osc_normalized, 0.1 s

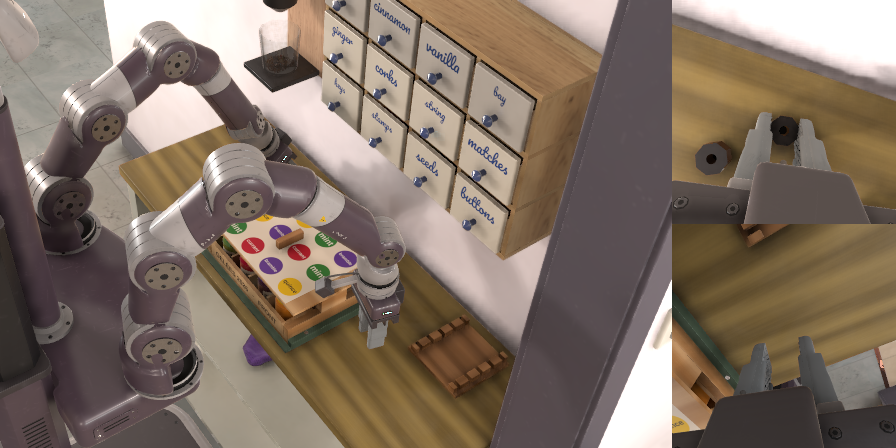R 392 -319 112, 0 0 -100, -28 -96 -1, 28. L 576 206 19, 53 7 -85, 14 -99 1, 24. Base. Camera -298 -1073 1357, 45 56 -70, 81 -59 4

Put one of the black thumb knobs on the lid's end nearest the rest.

[0.000, 0.000, 0.000, 0.000, 0.000, 0.000, 0.41, 0.001, 0.001, 0.009, 0.000, 0.000, 0.000, 1.00, 0.000, 0.000, 0.000]
